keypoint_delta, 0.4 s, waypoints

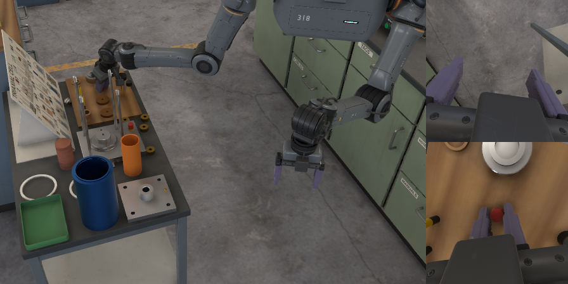R -387 1163 1584, -29 93 24, 63 0 78, 21. L 262 977 933, 0 100 0, -99 0 11, 94. Base. Camera 1191, 3 67 74, 100 -4 0

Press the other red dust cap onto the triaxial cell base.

R500494500508500510493500491 L500500500 B500500500
